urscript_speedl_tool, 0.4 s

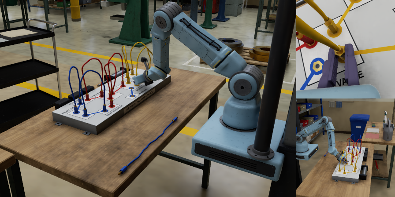R -50 617 1578, -60 53 60, 71 0 71, 12. Base. Camera 685, 0 42 91, 100 -1 0

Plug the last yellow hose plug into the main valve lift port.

speedl(in_tool([-0.045, 0.002, 0.026, 0.00, 0.00, 0.00]), a=5)
rq_move(255)
set_base([0.000, 0.000, 0.000])
